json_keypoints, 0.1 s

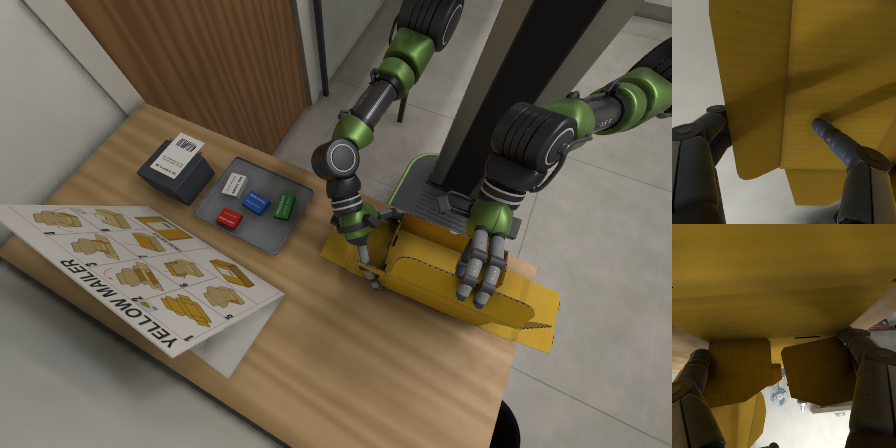R 530 -102 22, -10 67 -73, -99 -13 2, 126, tips 0 -88 137, 12 63 148, -12 72 144. L 609 28 204, 97 8 -23, -23 -2 -97, 72, tips 0 40 145, 12 -49 146, -12 -48 146. Base. Camera 772 -70 670, -34 -24 -91, -49 87 -5
{"right": {"points": [541.6, -182.4, 110.1, 602.2, -92.5, 20.8, 457.3, -110.9, 23.4], "thumb": [0.0, -87.9, 136.8], "index": [11.5, 62.7, 147.8], "middle": [-11.5, 72.2, 143.9]}, "left": {"points": [493.0, 18.3, 232.5, 598.5, 27.7, 159.8, 619.9, 29.2, 248.9], "thumb": [0.0, 40.4, 145.3], "index": [11.5, -48.6, 145.9], "middle": [-11.5, -48.0, 146.4]}, "base": [0.0, 0.0, 0.000]}

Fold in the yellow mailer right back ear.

{"right": {"points": [541.8, -182.3, 110.9, 601.6, -92.1, 22.6, 459.9, -111.1, 23.1], "thumb": [0.0, -62.9, 147.2], "index": [11.5, 17.3, 146.7], "middle": [-11.5, 70.9, 144.6]}, "left": {"points": [512.2, 21.5, 211.6, 611.1, 30.3, 134.4, 637.3, 32.2, 204.7], "thumb": [0.0, 31.1, 144.4], "index": [11.5, -35.8, 146.4], "middle": [-11.5, -35.1, 146.4]}}
